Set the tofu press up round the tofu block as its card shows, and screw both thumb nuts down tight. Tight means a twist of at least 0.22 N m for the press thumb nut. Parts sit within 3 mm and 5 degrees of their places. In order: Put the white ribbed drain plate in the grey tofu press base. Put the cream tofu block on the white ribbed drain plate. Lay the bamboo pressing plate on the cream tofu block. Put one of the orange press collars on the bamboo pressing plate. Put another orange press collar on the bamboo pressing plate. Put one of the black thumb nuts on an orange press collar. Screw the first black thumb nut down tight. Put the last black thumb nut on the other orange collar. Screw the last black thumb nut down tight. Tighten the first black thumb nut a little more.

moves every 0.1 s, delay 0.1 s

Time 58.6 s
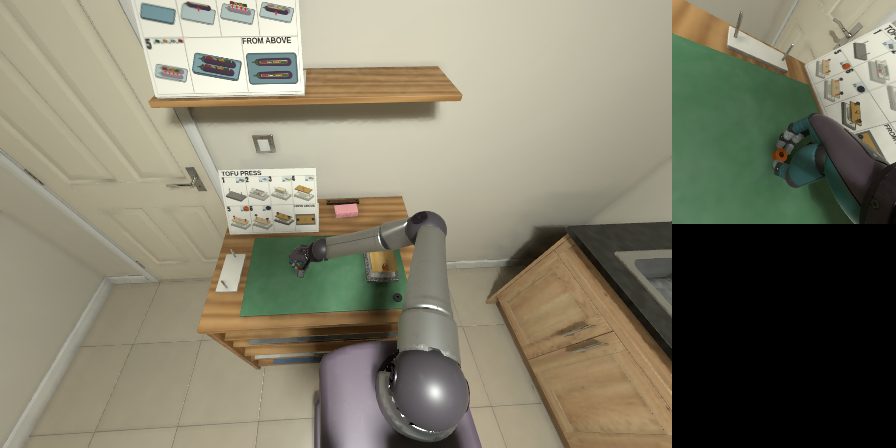C550 R463727379500600500415500552015t516533623i523563625m506563624r490540561l479540555e558625348

R531470510
R546469517r500501498l500501498e520453493
R559471522e527454488
R565474525e541476482
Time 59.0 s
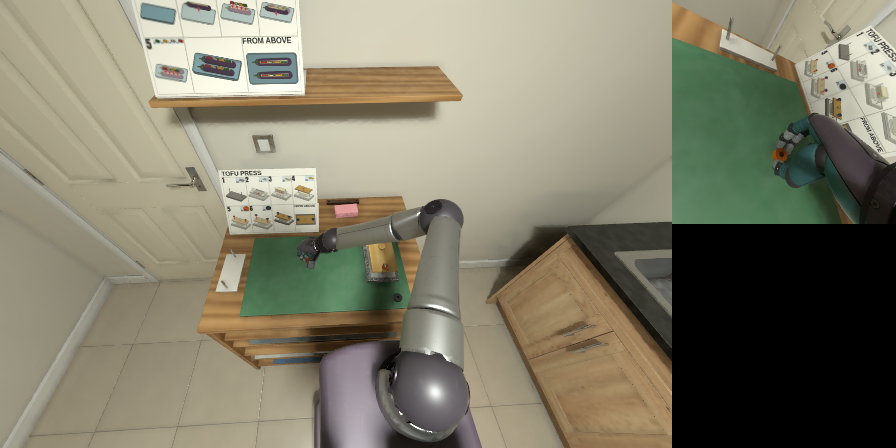C550 R474718384500600500414500552015t516533623i523563625m506563624r491541558l479540553e564613347

R568477526r499501498l500501499e557502474
R569479526500500500500e563522469
R570480526e561530465
R570480527r500502499l500500499
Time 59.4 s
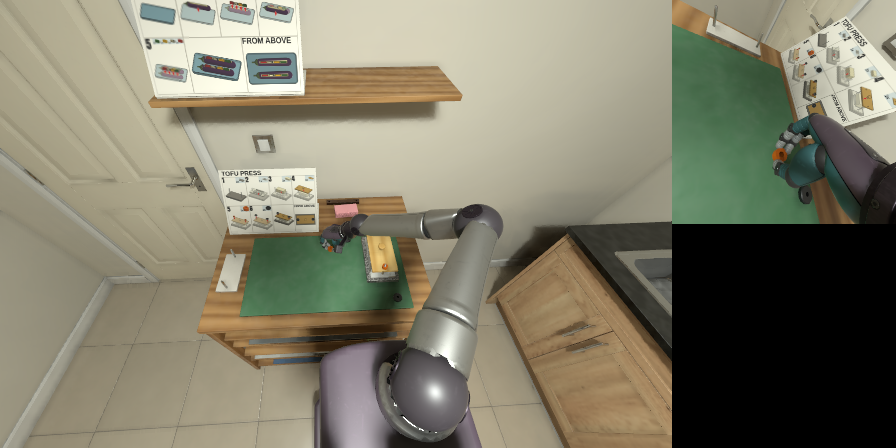C550 R498710393500600500415500552015t516533623i523563625m506563624r490542556l478542551e581609339

R569480526
R569481527e531519473
R568481527e524518477
R564484525e518516481
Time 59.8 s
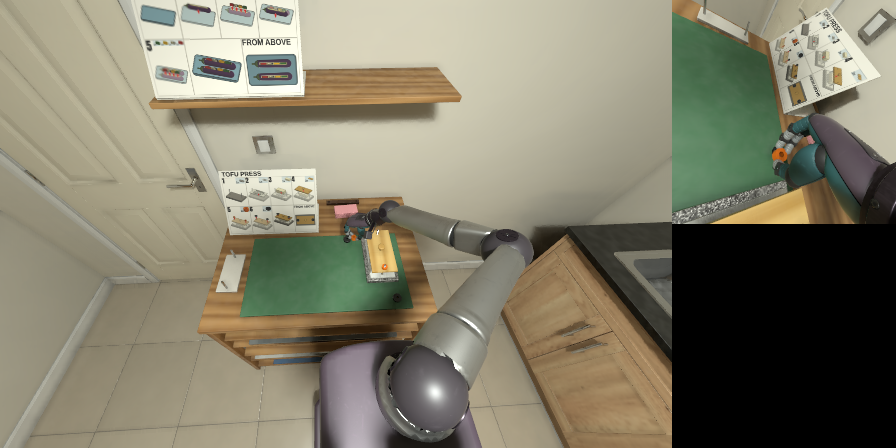C550 R522703403500600500415500552015t516533623i523563625m506563624r490543555l478542551e596618328

R555487521e511512488
R543491516e506510493
R532495512
R521498508
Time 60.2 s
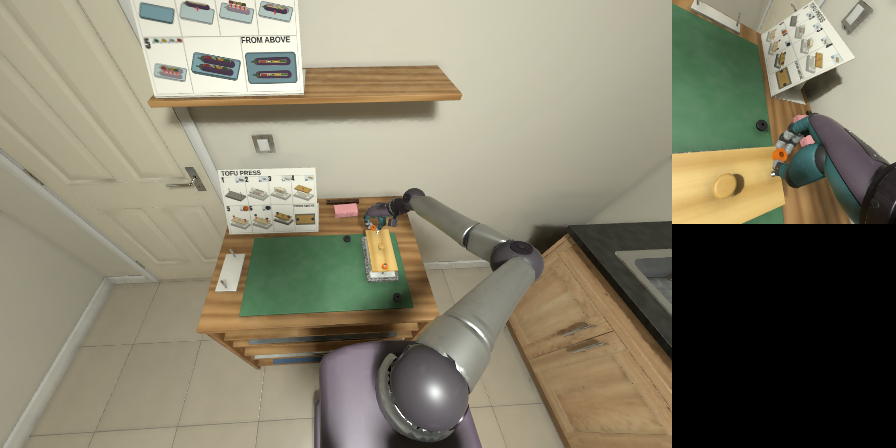C550 R540698411499600500415499552015t516533623i523563625m506563624r490543555l478542551e601622322

R513501505
R507502502500500499500
R503503500
hold
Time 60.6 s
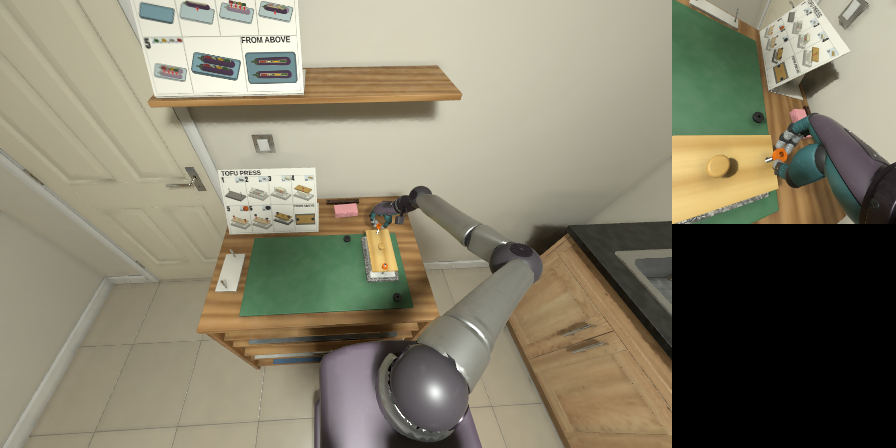C550 R545699413500600500415500552015t516533623i523563625m506563624r490543555l478542551e602623322

hold
R499500499
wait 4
R498499499
hold
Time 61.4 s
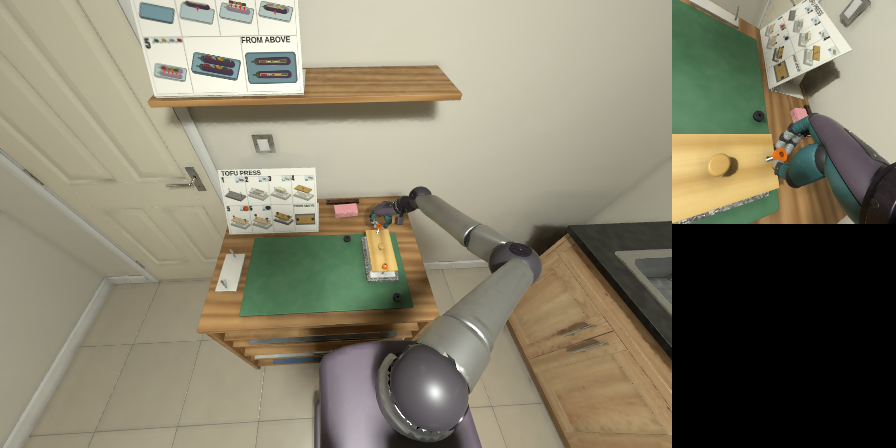C550 R545699413500600500415500552015t516533623i523563625m506563624r490543555l478542551e601623322

hold
hold
R499502498
R499505497
R500506497
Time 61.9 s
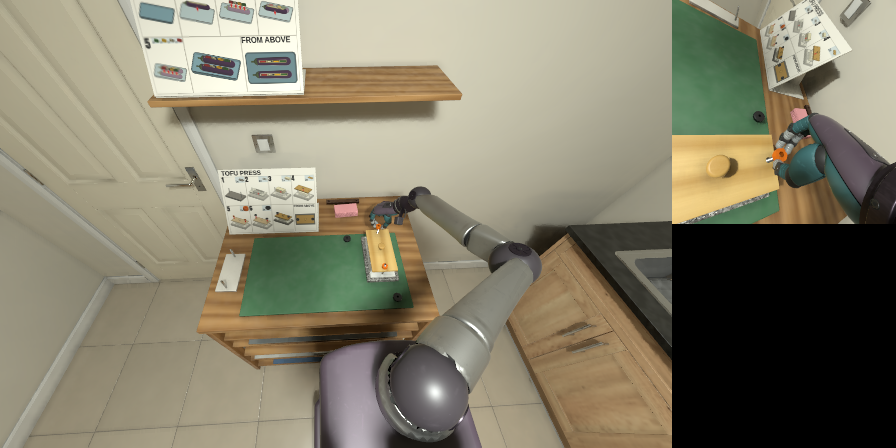C550 R545700413500600500415500552015t516533623i523563625m506563624r490543555l478542551e601623322

R500506498i499493497m500496499
R500506499
R499506499
hold
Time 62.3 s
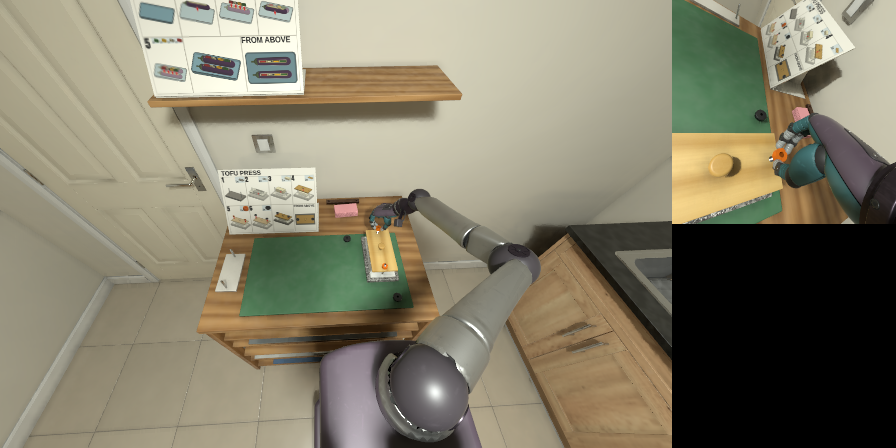C550 R545702412500600500415500552015t516533623i523563625m507563624r490543555l478542551e601625322

hold
hold
R499504499
R499508499
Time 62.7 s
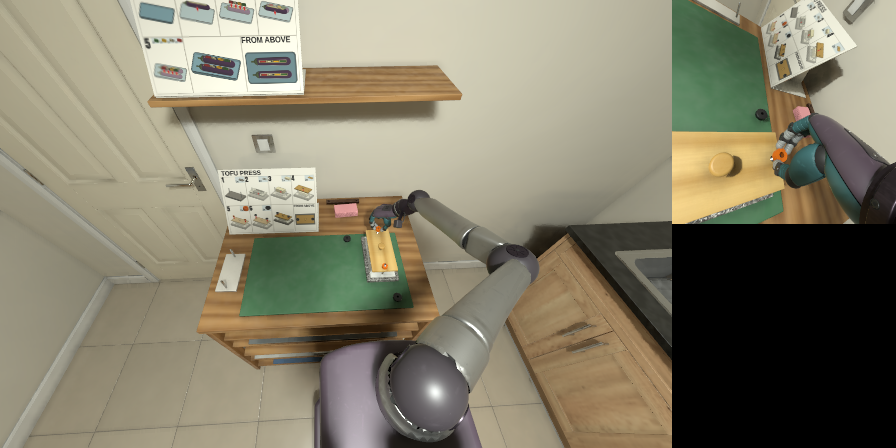C550 R545703412500600500415500552015t516533623i523563624m507563624r490543555l478542551e601625322

R499511499
R499510499
R499508499
R499505499
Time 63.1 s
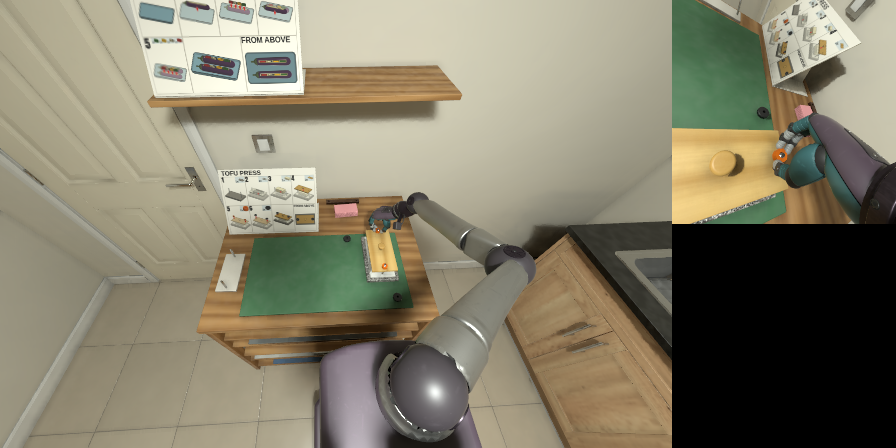C550 R545706412500600500415500552015t515533623i523563624m507563624r490543555l478542551e600627322

hold
hold
hold
Rt501508498i499496499m500497499
Rt500503500i500499500m500499500
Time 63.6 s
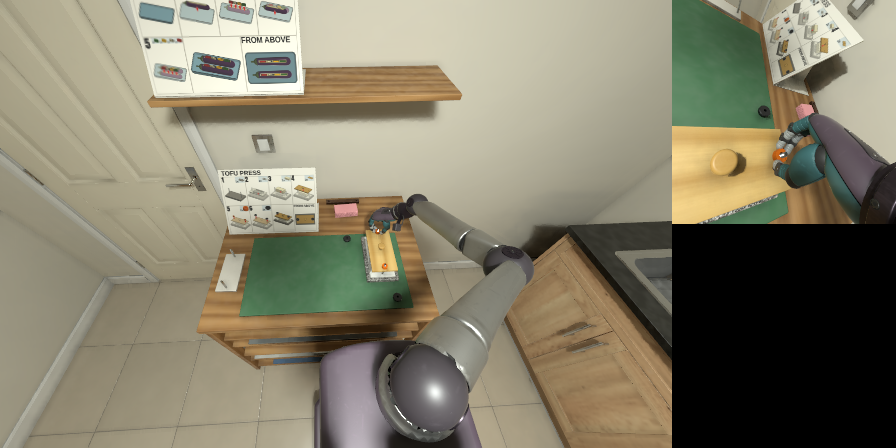C550 R545708412500600500415500552015t515533623i523562624m507562624r490543555l478542551e600628323

Rt500499500i500501500m500501500
Rt500497500i500503500m500503500
Rt500496500i500505500m500505500
Rt500486500i500512500m500513500r500498504l500499504
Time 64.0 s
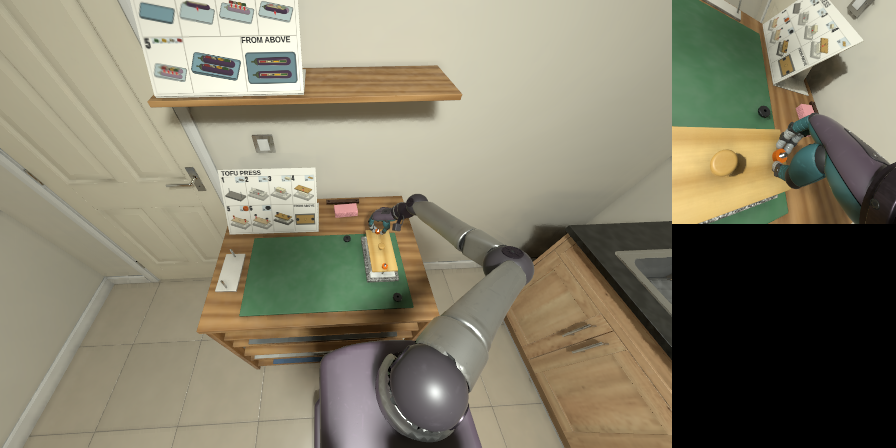C550 R545708412500600500415500552019t515530624i523564624m507564624r490543555l478542551e600628323

Rt500484500i500510501m500511501l500499503
Rt500484500i500507501r500498507l501498505
Rt500494500m500503500r500499504l500500503
Rt500501500i500503500m500501500r500500504l500501503
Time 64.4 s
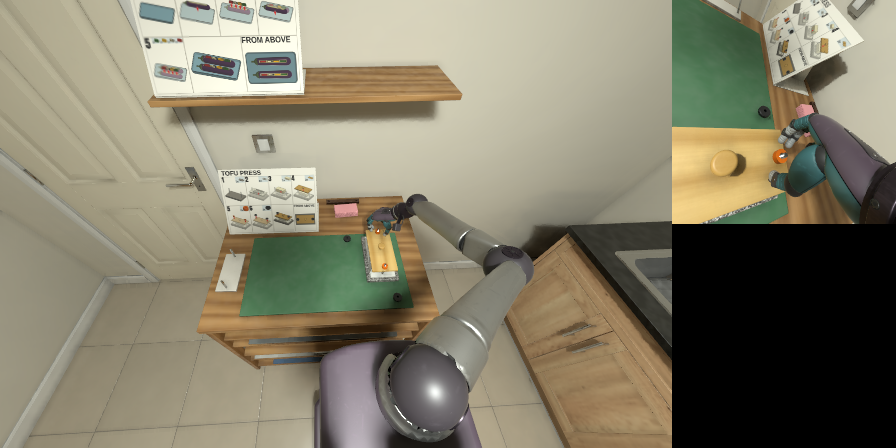C550 R545708412500600500415500552046t515514624i523575625m507576625r490541560l478540554e600628323

R500498499t500504500r500500502l500500502
R500491499r500500502
R498482499r500500502
R491473500500499500500l501500501e500488501
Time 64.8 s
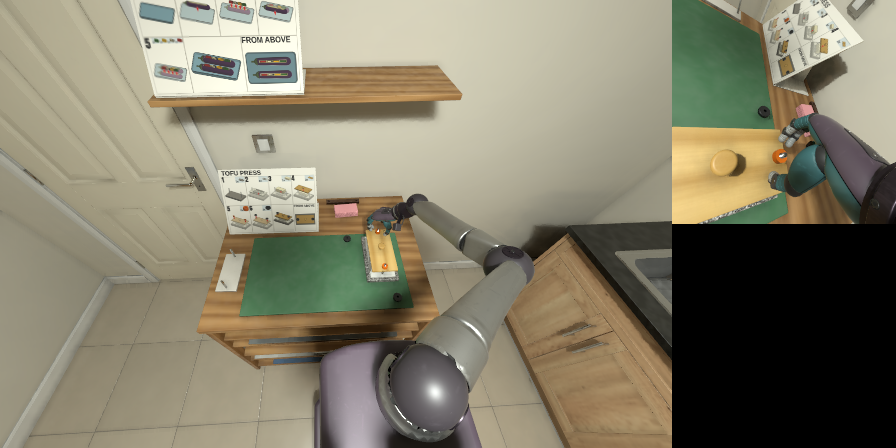C550 R545707412500600500415500552047t515516624i523578625m507577625r490541564l478540558e600627322

R480471501500497500500i500499500r500499501
R462485504500495500500
R446504506500492500500l500499501
R437519507500491500500
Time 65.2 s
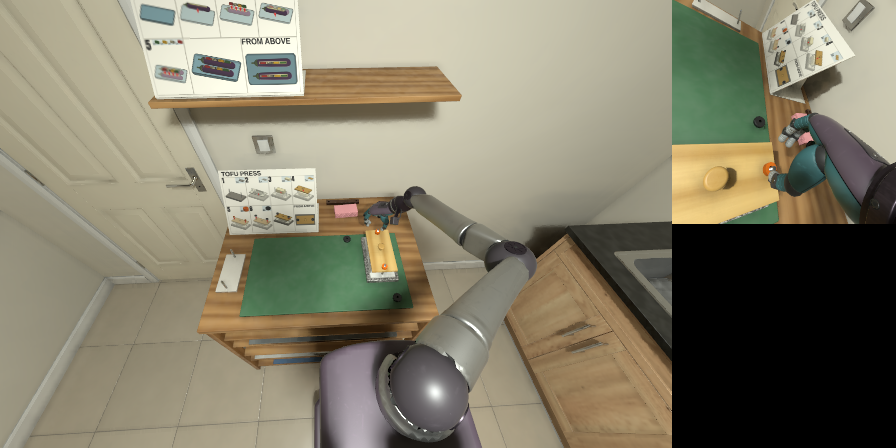C550 R539699413500600500413500549046t515516624i523577625m507577625r490540566l479540559e599624325

R437524507500491500500e460520531
R447526505500492500500
R461529503501493500500
R478528502
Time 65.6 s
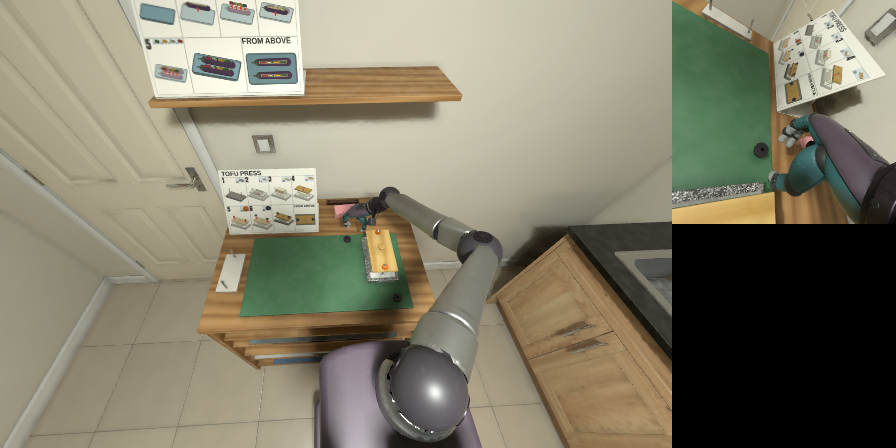C550 R518707416500600499408500540046t515516624i523577625m507577625r490540566l478539559e586629335

R490526500501497500500
R497521500
R499516499
R500510499
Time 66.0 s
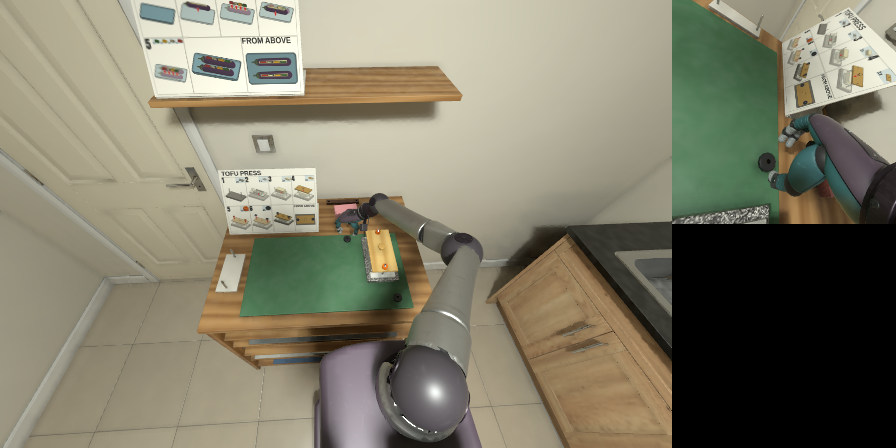C550 R512716416500600500407500535046t515516624i523577625m507577625r490540566l478539559e580635337

R500506499
hold
hold
hold
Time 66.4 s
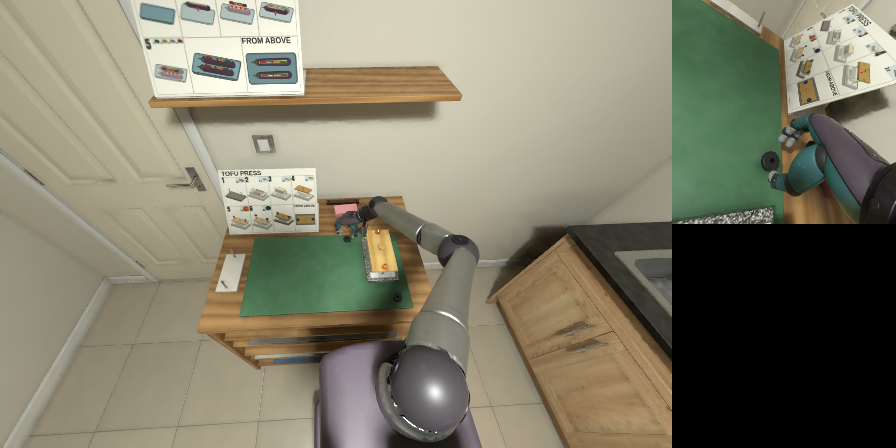C550 R512719417500600500406500535046t515516624i523577625m507577625r490540566l478539559e579637337

R501506498
R502512498
R502518498
R502518498
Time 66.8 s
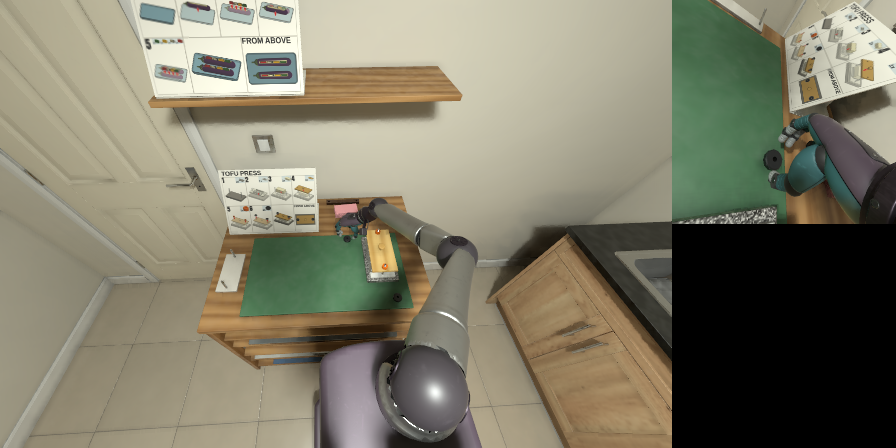C550 R513722416500600500407500535046t515516624i523577625m507577625r490540566l478539559e579638337

R501515499500500500500
R500510499
R500505499
hold
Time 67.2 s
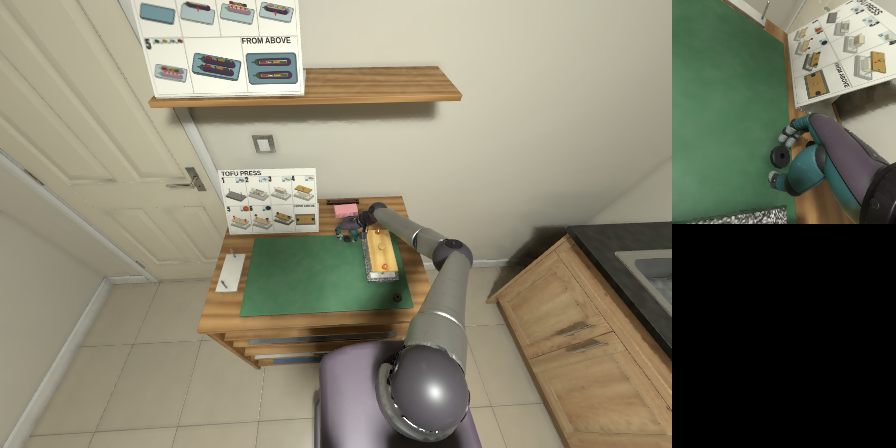C550 R513727416500600500406500535046t515516624i523577625m507577625r490540566l478539559e577641337

hold
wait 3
Rt500505500i500495500m500494500
Rt500511500i500489500m500489500
Rt500501500i500498500m500499500
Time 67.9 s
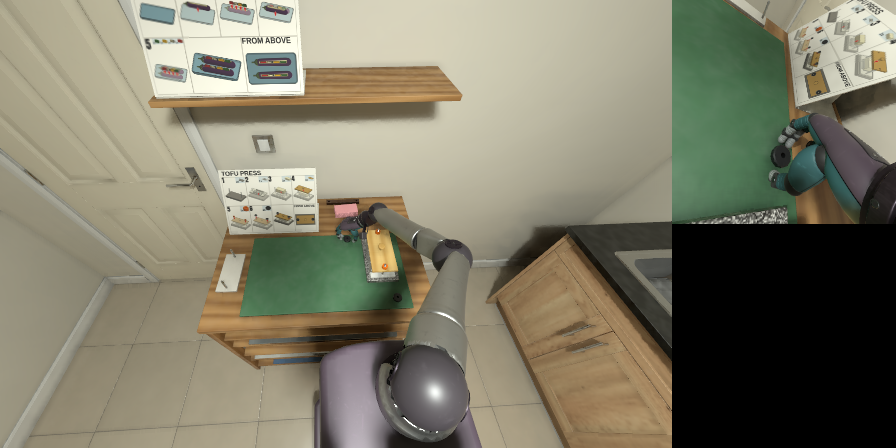C550 R513728416500600500407500535040t515519624i523574625m507574625r490540566l478539559e577642337

Rt500505500i500498500m500498500r500501499l501500499
Rt500510498i500496499m499496498r500500497l501500497
Rt501515497i499492499m499492498r500500497
Rr500500497l501500497
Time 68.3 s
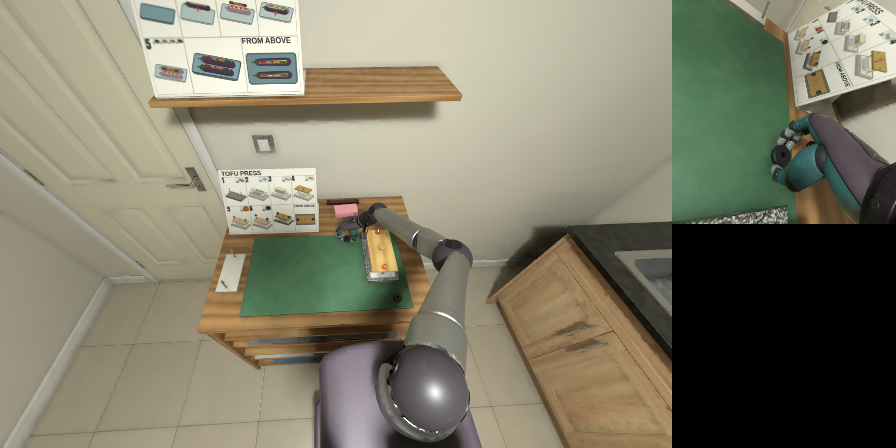C550 R513728416500600500407500535028t515526624i524569625m506569625r490540564l479539558e577642337

Rt501511498i499493499m500494499r500500497
R500498499r500500497l500500498
R500490499t501512497m500494498r500500497l500500498e502498499
R501478499500499500500r500500497l500501498e506492499
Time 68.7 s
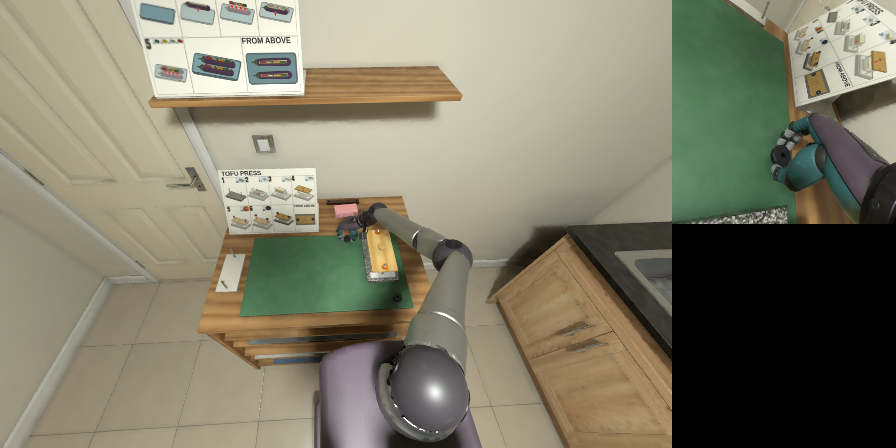C550 R513727416500600500407500535027t515526624i523568625m506568625r490540561l479539555e577642337

R505462499500495500500
R511450498500488500500
R523446496500475500500r500501498l500501498
R534448495500464500500
